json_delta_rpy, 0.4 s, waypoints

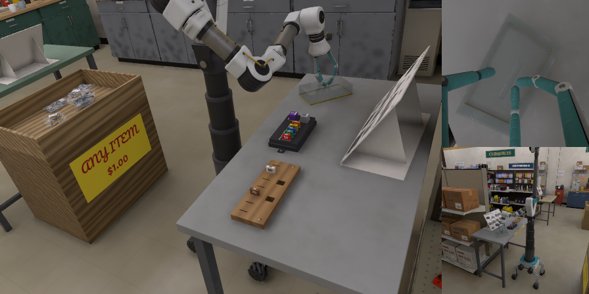R 397 245 944, 14 15 -98, 74 -67 0, 28, tips 0 -45 199, 7 4 200, -8 4 200. Base. Camera 883 -1143 1636, -52 65 -55, 83 54 -15

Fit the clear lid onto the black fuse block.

{"arm": {"position": {"x": -1.7, "y": 1.6, "z": -4.2}, "rotation": {"roll": 0.1, "pitch": -0.1, "yaw": 0.0}, "grip": 0.13, "thumb": {"thumb_x": 0.0, "thumb_y": 13.0, "thumb_z": 0.0}, "index": {"index_x": -2.0, "index_y": -1.0, "index_z": 0.0}, "middle": {"middle_x": 1.1, "middle_y": 0.1, "middle_z": -0.3}}, "base": {"forward": 0.0, "left": -0.2, "turn_left": 0.0}}
